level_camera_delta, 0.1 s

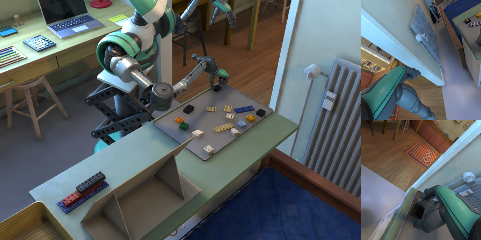R 201 1088 1586, -1 100 0, 74 0 67, 40, tips 15 19 124, 23 74 125, 7 74 126, -10 40 66, -21 39 59. L 245 904 1932, 0 100 0, -92 0 38, 96, tips 15 12 123, 21 -106 124, 4 -106 125, -13 -107 122, -28 -104 102. Base. Camera 1115, 1 64 77, 100 -1 0

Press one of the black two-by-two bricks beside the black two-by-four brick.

R500502500500500500490t500505500i500496500m500494500r500500499l500500499 L500500500 B500500500
